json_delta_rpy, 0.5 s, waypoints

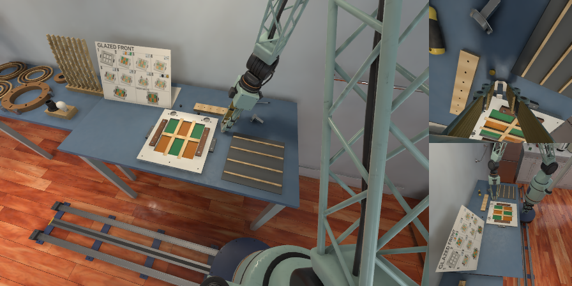R 632 308 906, -8 31 -95, -97 -25 0, 36. Base. Camera 49 227 1581, 55 13 -82, 24 -97 0

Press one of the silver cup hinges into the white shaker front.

{"arm": {"position": {"x": 0.5, "y": 6.3, "z": -4.0}, "rotation": {"roll": -15.2, "pitch": -4.0, "yaw": 0.7}}, "base": {"forward": -0.2, "left": 0.0, "turn_left": 0.0}}
